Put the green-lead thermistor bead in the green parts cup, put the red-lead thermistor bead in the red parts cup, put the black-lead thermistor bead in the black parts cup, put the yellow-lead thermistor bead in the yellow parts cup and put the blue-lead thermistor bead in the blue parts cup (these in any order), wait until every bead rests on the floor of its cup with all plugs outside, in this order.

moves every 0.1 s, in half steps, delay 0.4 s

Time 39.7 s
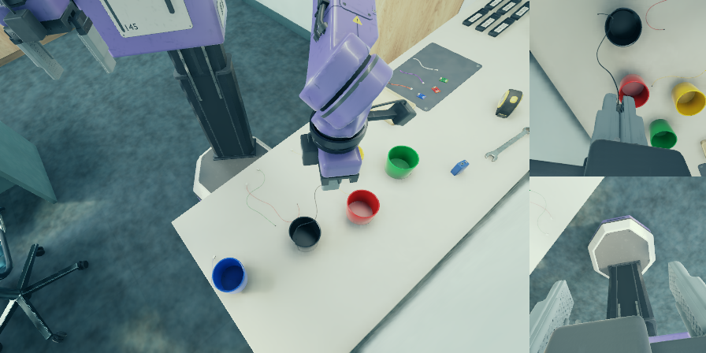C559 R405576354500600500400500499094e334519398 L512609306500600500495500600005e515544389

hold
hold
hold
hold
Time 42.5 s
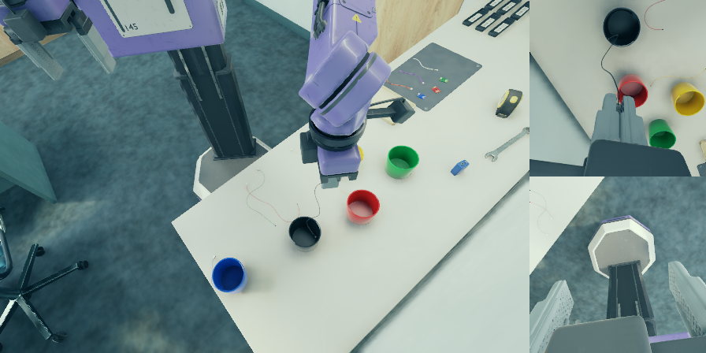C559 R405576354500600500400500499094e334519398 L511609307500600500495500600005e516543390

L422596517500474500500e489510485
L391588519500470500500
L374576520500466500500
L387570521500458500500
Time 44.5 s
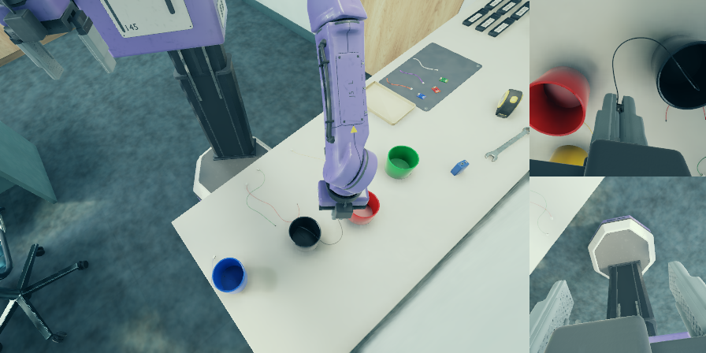C559 R406576354500600500400500499094e334519398 L521664313500600501400500498005e513560380

L484540515
hold
L497510503500498500511
hold
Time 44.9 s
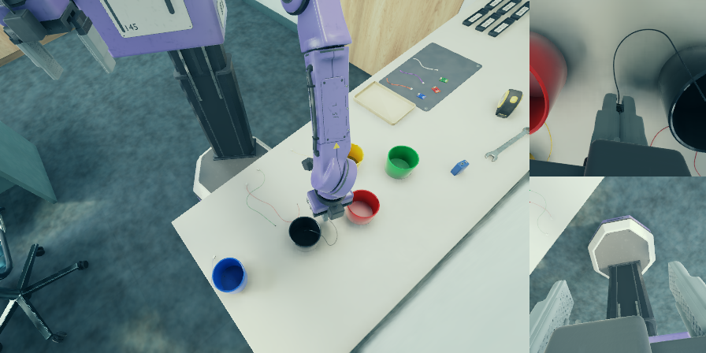C559 R405576354500600500400500499094e334519398 L515679319500600501405500467005e509564377

hold
hold
L500498500
L500484500
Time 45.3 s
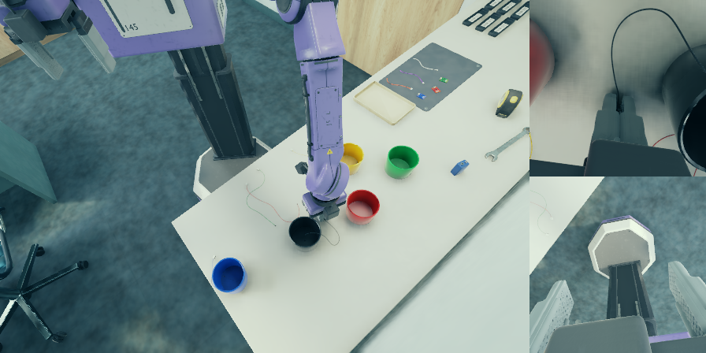C559 R405576354500600500400500499094e334519398 L513684321500600501407500462005e507566376

L500466500
L500436497500504500500
L498410493500512500510
L497394479500534500500
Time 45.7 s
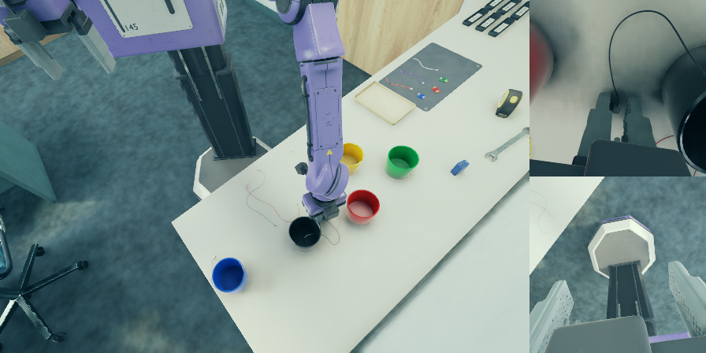C559 R405576354500600500400500499094e334519398 L513684321500600501408500462016e507566376

L495390464500558500500
L493406441500590500500
L490424423500614500500
L490444417502624501500
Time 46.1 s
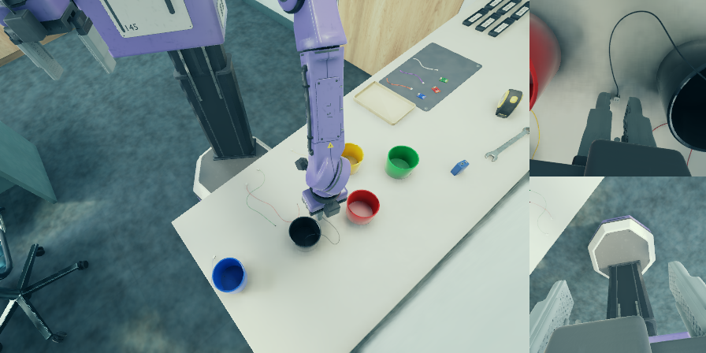C559 R405576354500600500400500499094e334519398 L513679320500600500407500463016e508561377

L492458421502620501500
L494470437500598500500
L497480455500572500500
L497488473498544499500
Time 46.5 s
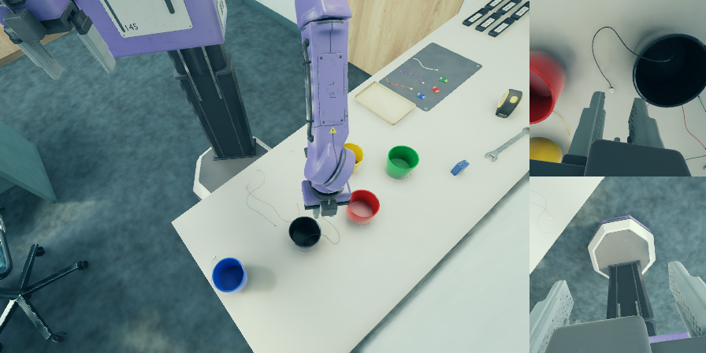C559 R405576354500600500400500499094e334519398 L512662313500600500400500500026e509556379

hold
hold
hold
hold
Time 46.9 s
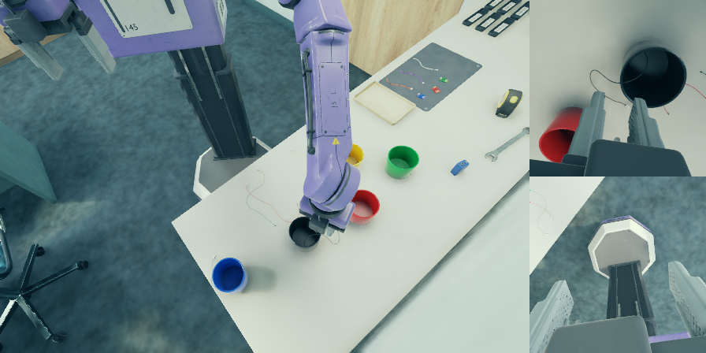C559 R405576354500600500400500499094e334519398 L511657303500600501415499553026e508563377

hold
L498500511499496502500
L495500527499492502500e522476517
L490500557499482502500e533450532
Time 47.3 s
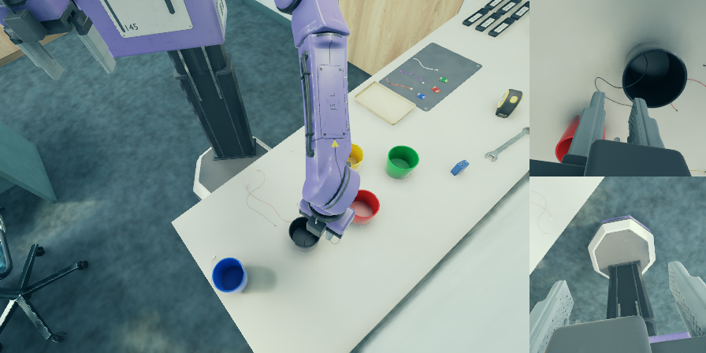C559 R405576354500600500400500499094e334519398 L511656301500600500421500561026e507564376

L482500585500474500500e537432543
L479498606500468500500e538422551
L475498614502468501500
L479498598502472501500
L484500576502478501500
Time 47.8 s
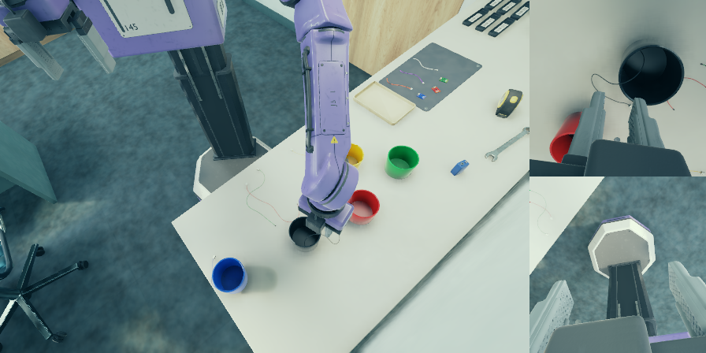C559 R405576354500600500400500499094e334519398 L510656304500600500419500559026e509561378

hold
L496502523
hold
hold
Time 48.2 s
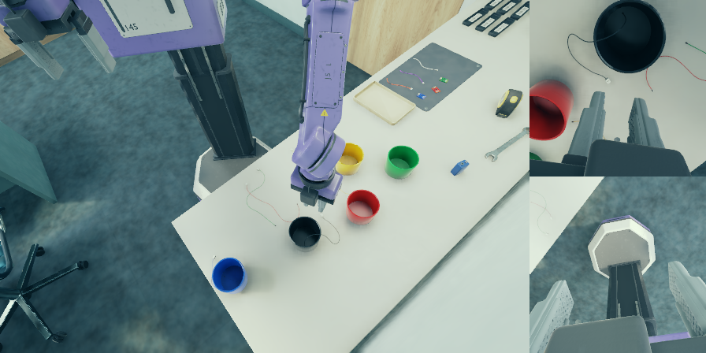C559 R405576354500600500400500499094e334519398 L507656319500600499411500545026e514549385

hold
hold
L498504514500490500500
L494512532500476500500
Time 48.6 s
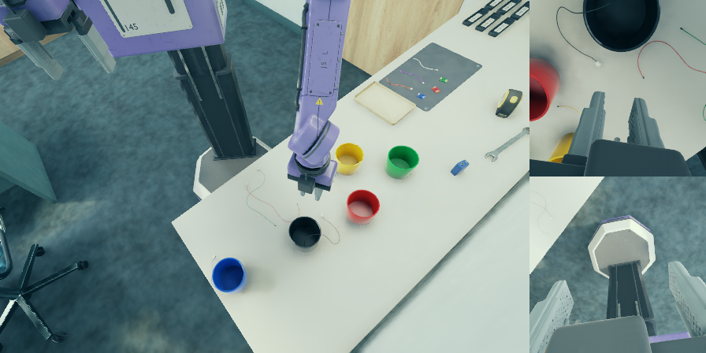C559 R405576354500600500400500499094e334519398 L506656325500600500408500540026e515546388

L487528563500450500500
L481542595500426500500
L475556629500400500500
L471566652502382501500
L469572669503372500500
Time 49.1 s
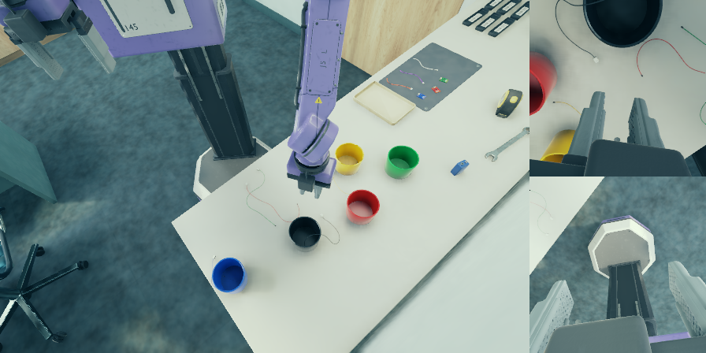C559 R405576354500600500400500499094e334519398 L506657327500600500406500534026e515545388

L470572672503372500500
L475568663501384498500
L478562645501400498500
L483548615500426500500
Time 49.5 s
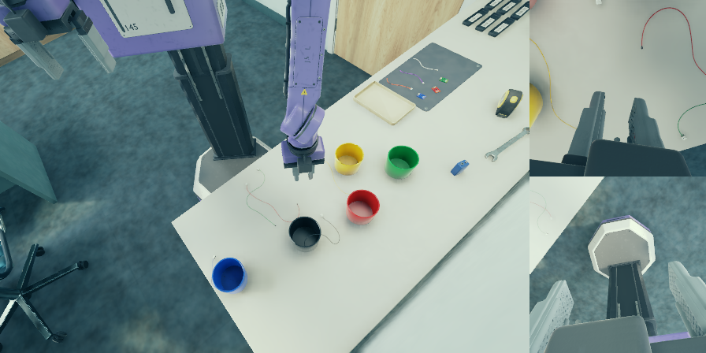C559 R405576354500600500400500499094e334519398 L502666345499600499401499485026e509539388

L487536582500452500500
L494520550500474500500
hold
hold
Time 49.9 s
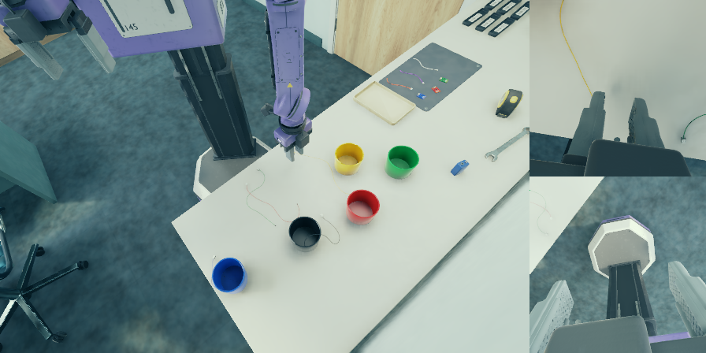C559 R405576354500600500400500499094e334519398 L497676369500600500427500432026e496537382

hold
hold
hold
L496512502500512500500
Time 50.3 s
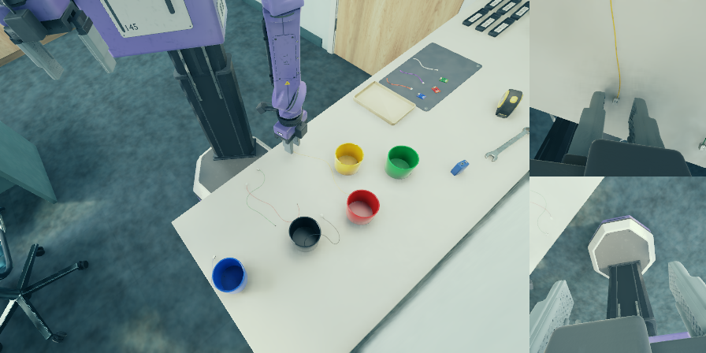C559 R405576354500600500400500499094e334519398 L496679377500600500438500421026e494540380

L493524505500524500500
L492532506500528500500
L495530506500526500500
L497520503
L499512502500510500474
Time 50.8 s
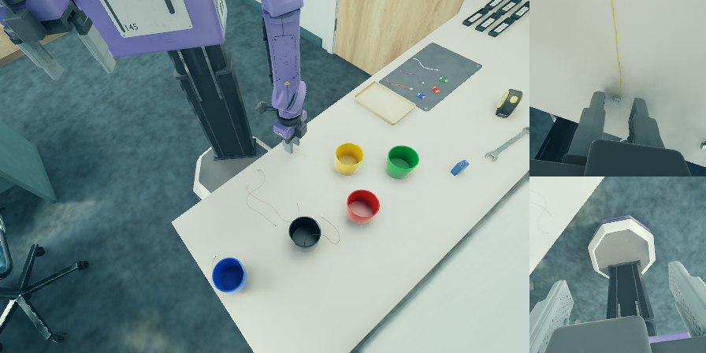C559 R405576354500600500400500499094e334519398 L496680377500600500437500423026e494541380

hold
L500502500
hold
L500498500
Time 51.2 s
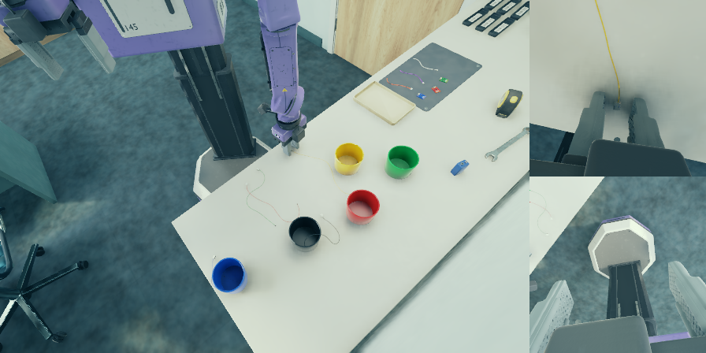C559 R405576354500600500400500499094e334519398 L495684378500600500427500431026e493545377

L504488498
L507472498
L518442494
L529414491500502500500
L543384484500504500500
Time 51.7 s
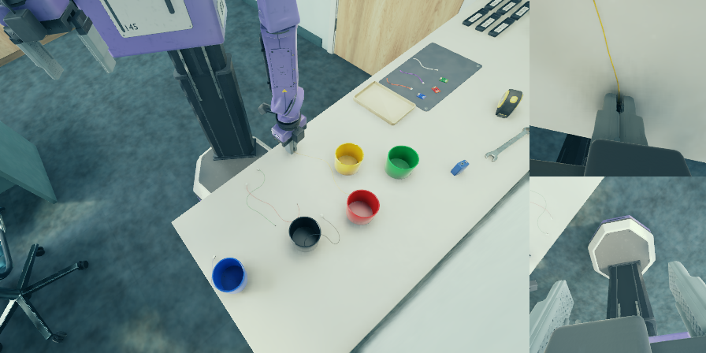C559 R405576354500600500400500499094e334519398 L495685378500600500427500432005e492546376

L557362478500506500500
L566350473500508500500e559390646
L574346466500512500500e558406656
L574346461501514498500e549426654
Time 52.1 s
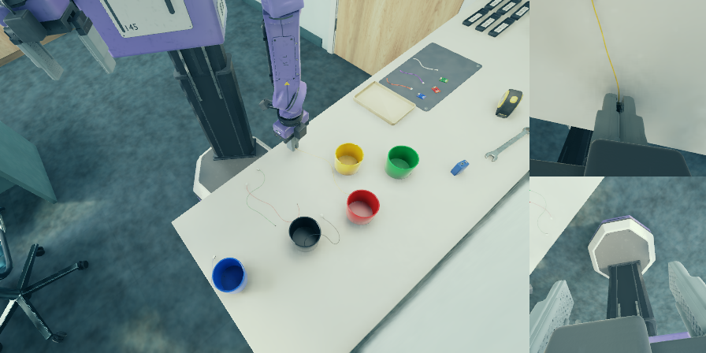C559 R405576354500600500400500499094e334519398 L497678378500600500427500432005e495539381

L574346458501518498500e537446643
L564342463503520500500e495448615
L555338471503522500500e423440571
L544338483503522500500e356438531
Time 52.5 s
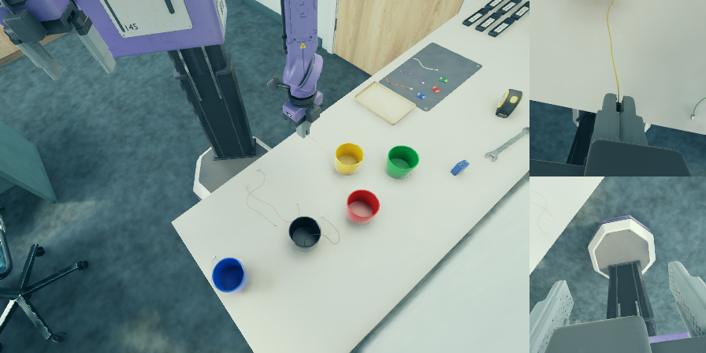C559 R405576354500600500400500499094e334519398 L506657374500600499424499435005e503522400

L536342492500522500500e326448508
L531362498499522502500e347466499
L533388502497522500500e388482498
L537426506499520502500e433494492
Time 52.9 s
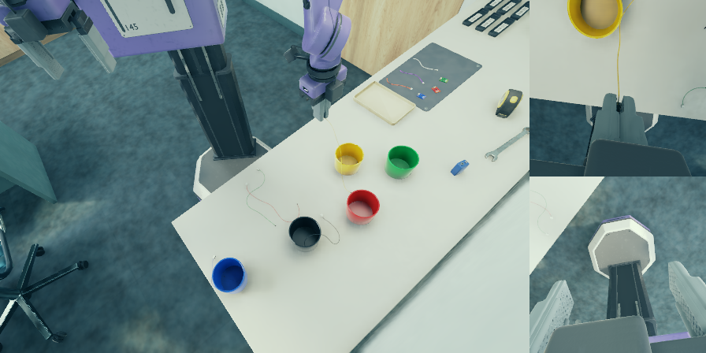C559 R406576354500600500400500499094e334519398 L517634368500600500418500442005e504514419

L542458510500518500500e464500487
L543482511500514500500e486504483
L539494513500512500500e497504485
L533496510e500504484
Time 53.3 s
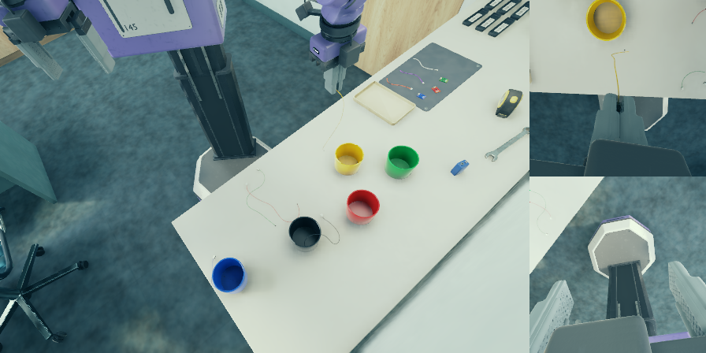C559 R405576354500600500400500499094e334519398 L522612368500600500412500452005e482507421

L526498509500506500500e502504486
L519498506
hold
L504500501
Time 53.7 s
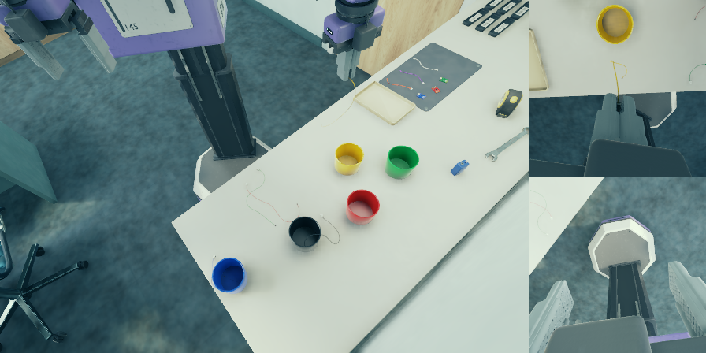C559 R406576354500600500400500499094e334519398 L528607369500600500409500459005e478507419

hold
hold
hold
hold
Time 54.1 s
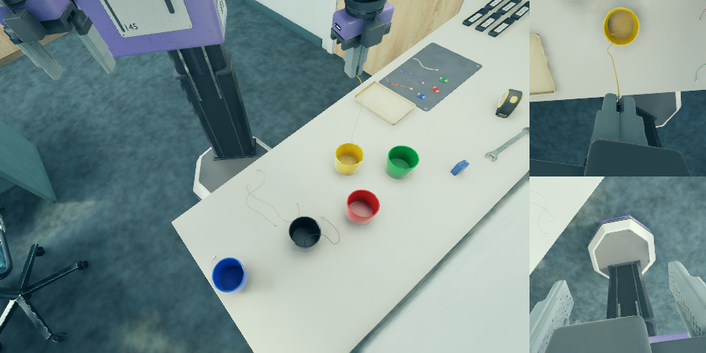C559 R405576354500600500400500499094e334519398 L531607370500600500408500462005e478507417

hold
hold
hold
hold
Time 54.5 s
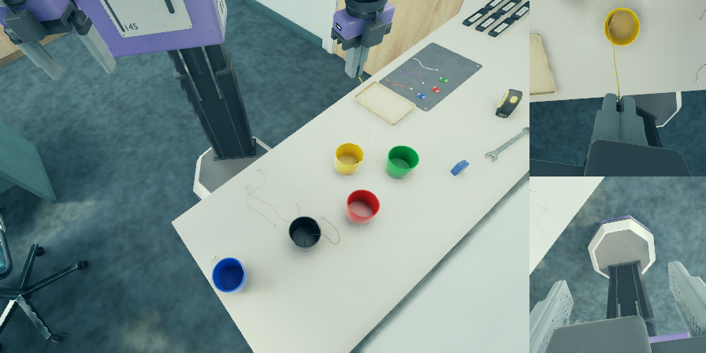C559 R405576354500600500400500499094e334519398 L532607370500600500408500462005e478507417

hold
hold
hold
hold
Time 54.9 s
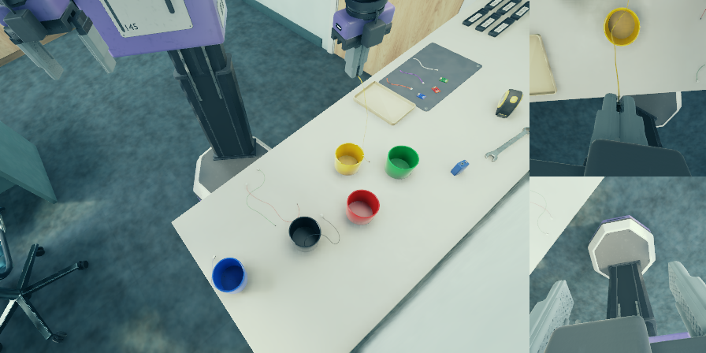C559 R405576354500600500400500499094e334519398 L532607370500600500408500462005e478507417

hold
hold
hold
hold
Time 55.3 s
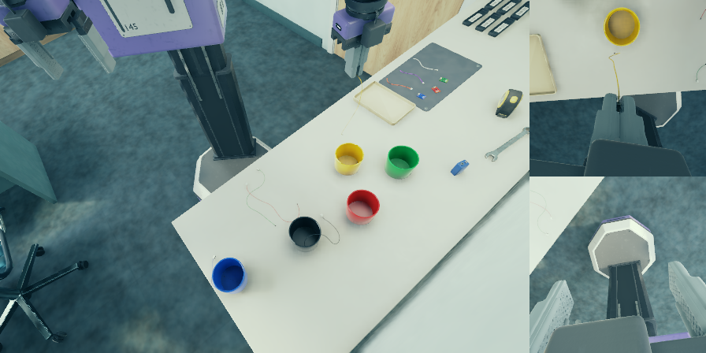C559 R405576354500600500400500499094e334519398 L532607370500600500408500462005e478507417

hold
hold
hold
hold
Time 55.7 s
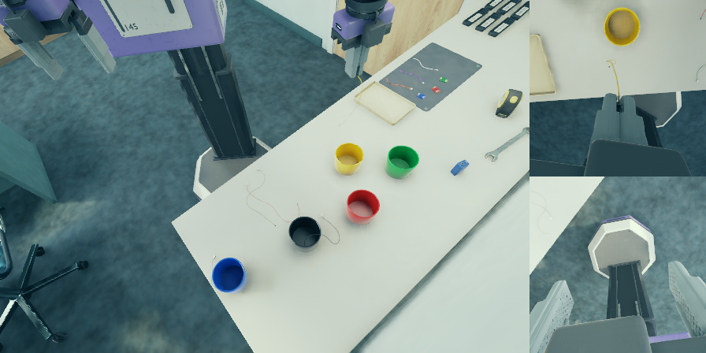C559 R405576354500600500400500499094e334519398 L532607370500600500408500462005e478507417

hold
hold
hold
hold
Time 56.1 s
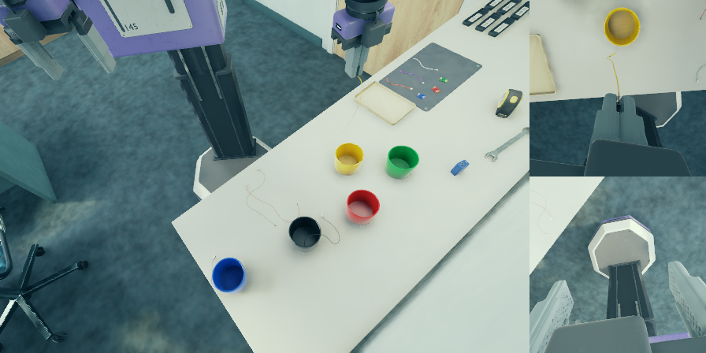C559 R405576354500600500400500499094e334519398 L532607370500600500408500462005e478507417

hold
hold
hold
hold
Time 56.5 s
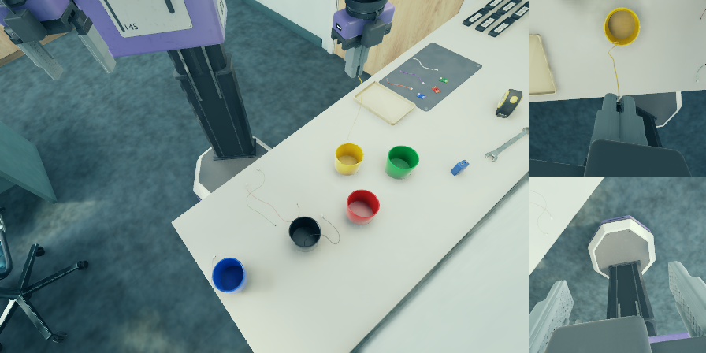C559 R405576354500600500400500499094e334519398 L532607370500600500408500462005e478507417

hold
hold
hold
hold
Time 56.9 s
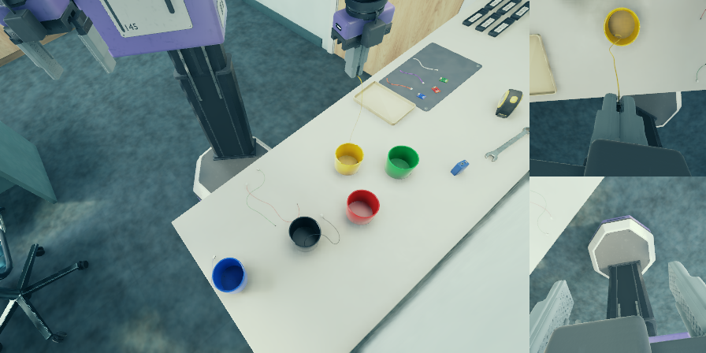C559 R405576354500600500400500499094e334519398 L532607370500600500408500462005e478507417

L499500502
L497500503e485502493
L495500506e477504490
L492502506e472504486
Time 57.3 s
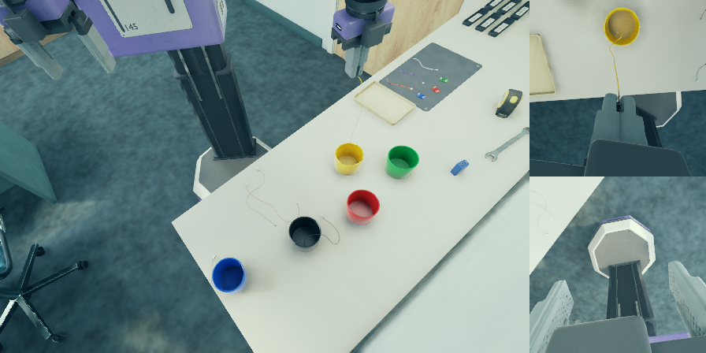C559 R405576354500600500400500499094e334519398 L532607370500600500408500462005e478507417

L491512508501498498500e472506481
L489528506e475510471
L492554503500494500500e490516460
L495578493500488500500
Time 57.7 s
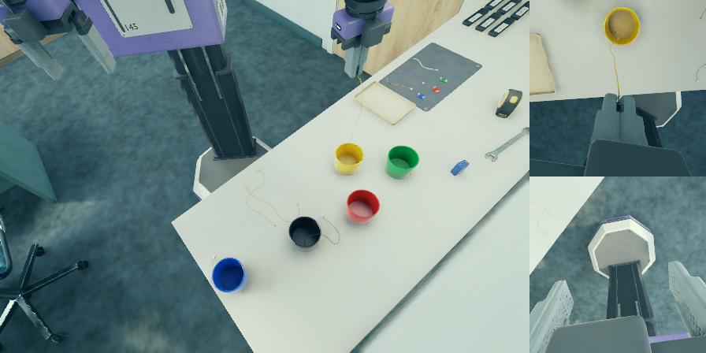C559 R405576354500600500400500499094e334519398 L531607371500600500408500462005e477508417

L501594469500482500500
L506600441500478500500
L512590407498474499500
L514578383498472499500
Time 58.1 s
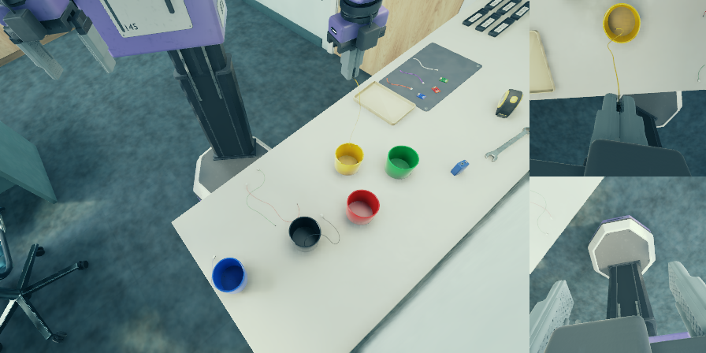C559 R405576354500600500400500499094e334519398 L530609372500600500408500461005e473509413

L516566371498468499500
L513562379497464500500
L507560413497452500500
L497562461497440500500
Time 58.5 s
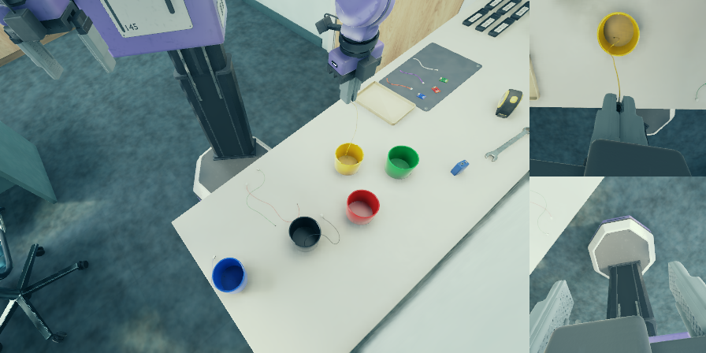C559 R405576354500600500400500499094e334519398 L530624365500600501412500452005e478515401

L486564519498424499500
L476564567498412499500
L471566604498404499500
L468566623498398499500
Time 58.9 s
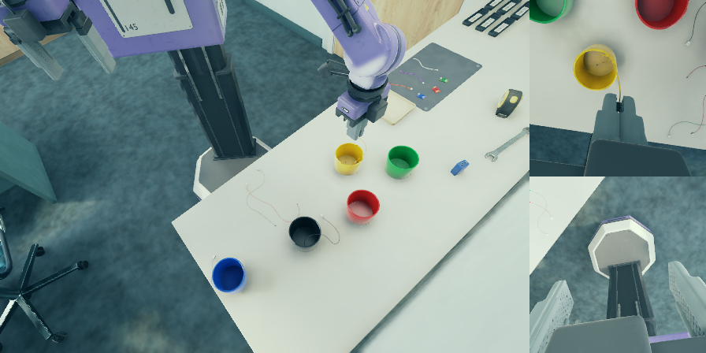C559 R405576354500600500400500499094e334519398 L533634348500600501422501437005e482526388

L467568630500398500500
L465570629500396500500
L467574612500400500500e530508496
L466580587500406500500e542522489
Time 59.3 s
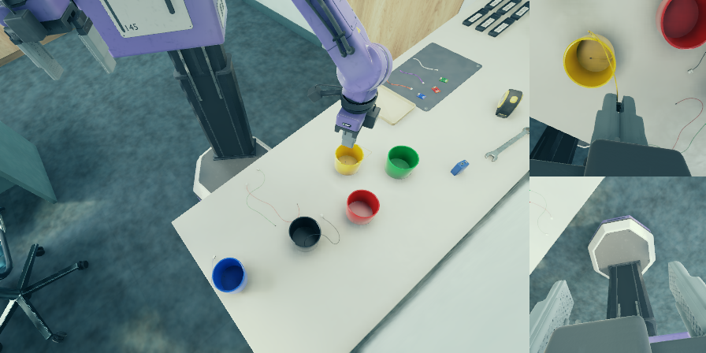C559 R405576354500600500400500499094e334519398 L530644353500600500455500411005e481529385

L468588546501414498500e542542473
L469598505502422501500e540562460
L472604468502430501500
L473606445500440500500
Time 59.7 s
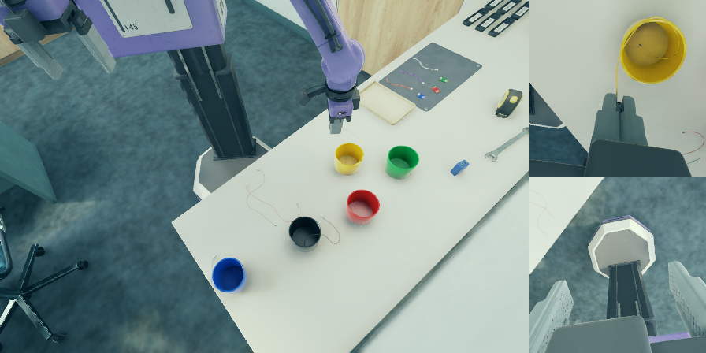C559 R405576354500600500400500499094e334519398 L525655372500600499507499400005e484528386

L478596443500452500500
L482580453498464499500
L489556470
L493536483497488500500
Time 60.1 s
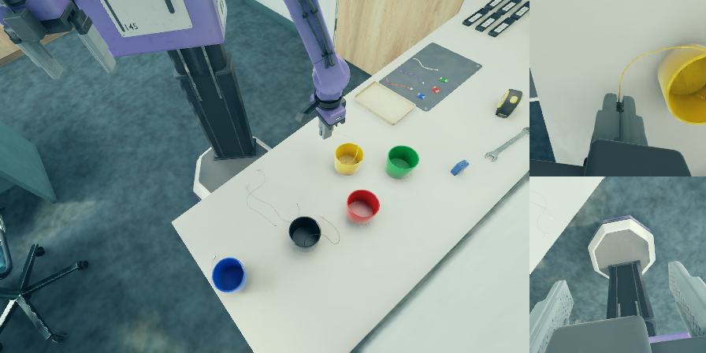C559 R405576354500600500400500499094e334519398 L521667377500600500544500410005e489536381

hold
L500508497500498500511
hold
hold
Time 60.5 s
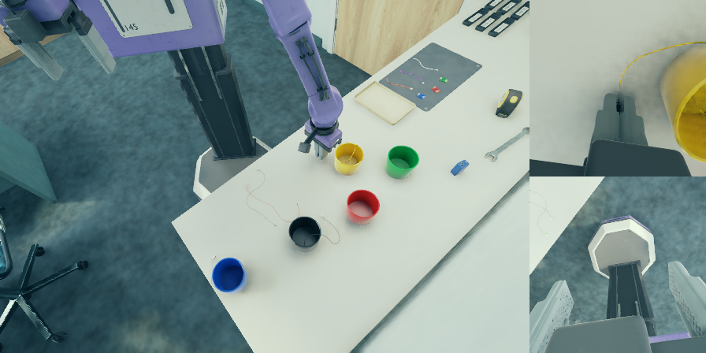C559 R405576354500600500400500499094e334519398 L518682368500600501566500425005e489548374

hold
L500496500
L500484500
L500466500
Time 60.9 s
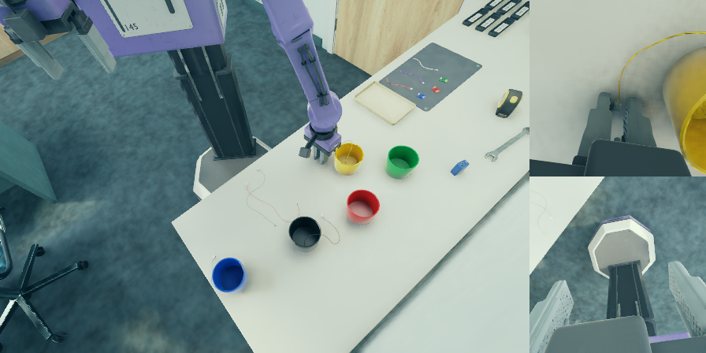C559 R406576354500600500400500499094e334519398 L517685367500600500568500426016e490550374

L502438501500504500500
L506410502500512500510e455434524
L518394510500532500500e457424534
L534390516500558500500e472424542
